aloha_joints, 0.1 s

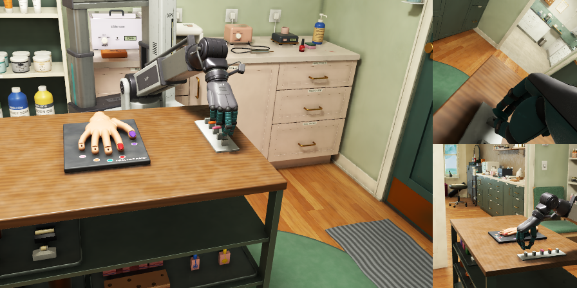R joints 11 116 196 -6 -79 10, 759 -141 55, 1 1 -100, 93 -37 1, 11, tips 15 35 121, 24 61 122, 6 61 123, -8 28 68, -17 30 59. Torso joints 300. Camera 1547 -851 524, -68 59 -44, 63 78 6
[0.191, 2.020, 0.196, -0.108, -1.374, 0.180, 0.12, 0.015, 0.035, 0.121, 0.024, 0.061, 0.122, 0.006, 0.061, 0.123, -0.008, 0.028, 0.068, -0.017, 0.030, 0.059, 0.300]

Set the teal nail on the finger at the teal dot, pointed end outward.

[0.191, 2.020, 0.196, -0.108, -1.374, 0.180, 0.00, 0.016, 0.043, 0.119, 0.023, 0.058, 0.122, 0.006, 0.056, 0.121, -0.008, 0.028, 0.064, -0.017, 0.031, 0.058, 0.300]
